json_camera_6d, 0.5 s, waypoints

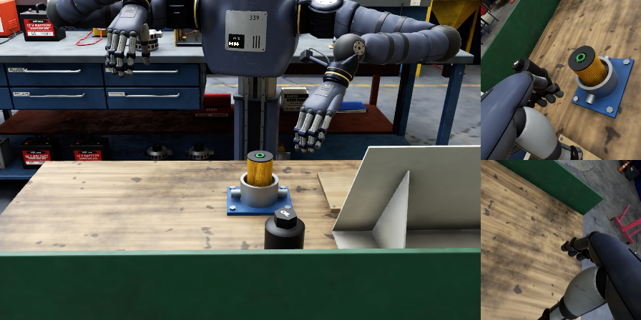R -243 -223 1064, 0 90 43, -21 42 -88, 96, tips 15 -12 123, 21 106 124, 4 106 125, -13 107 122, -28 104 102. L 163 -45 1038, -3 91 41, 63 -30 71, 77, tips 15 -1 125, 21 -92 126, 4 -92 126, -13 -93 122, -28 -94 107. Camera 551, 1 -90 -43
{"right": {"position": [-0.243, -0.223, 1.064], "rotation": [0.978, 0.094, -0.185, -0.207, 0.423, -0.882], "gripper": 0.096, "thumb": [0.015, -0.012, 0.123], "index": [0.021, 0.106, 0.124], "middle": [0.004, 0.106, 0.125], "ring": [-0.013, 0.107, 0.122], "little": [-0.028, 0.104, 0.102]}, "left": {"position": [0.163, -0.045, 1.038], "rotation": [-0.772, -0.284, 0.568, 0.634, -0.297, 0.714], "gripper": 0.077, "thumb": [0.015, -0.001, 0.125], "index": [0.021, -0.092, 0.126], "middle": [0.004, -0.092, 0.126], "ring": [-0.013, -0.093, 0.122], "little": [-0.028, -0.094, 0.107]}}

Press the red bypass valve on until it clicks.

{"right": {"position": [-0.244, -0.223, 1.064], "rotation": [0.978, 0.095, -0.185, -0.208, 0.422, -0.882], "gripper": 0.096, "thumb": [0.015, -0.012, 0.123], "index": [0.021, 0.106, 0.124], "middle": [0.004, 0.106, 0.125], "ring": [-0.013, 0.107, 0.122], "little": [-0.028, 0.104, 0.102]}, "left": {"position": [0.351, -0.015, 1.114], "rotation": [-0.772, -0.277, 0.572, 0.634, -0.272, 0.724], "gripper": 0.077, "thumb": [0.015, -0.001, 0.125], "index": [0.021, -0.092, 0.126], "middle": [0.004, -0.092, 0.126], "ring": [-0.013, -0.092, 0.122], "little": [-0.027, -0.093, 0.107]}}
